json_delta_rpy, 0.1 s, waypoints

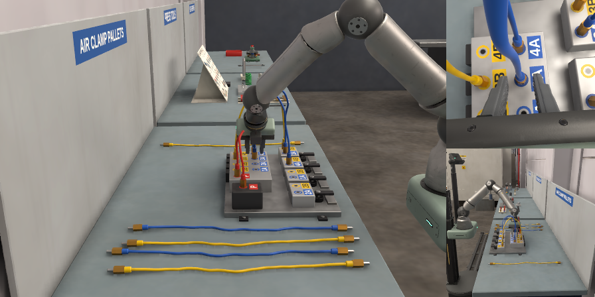R 542 -272 91, 0 -57 -82, -100 -1 0, 32. Base. Camera 587 1189 552, 3 -95 -30, -100 -3 -2

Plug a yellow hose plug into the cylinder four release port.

{"arm": {"position": {"x": -2.6, "y": 21.1, "z": 24.0}, "rotation": {"roll": -0.1, "pitch": 0.1, "yaw": -0.2}}, "base": {"forward": 0.0, "left": -0.3, "turn_left": 0.0}}
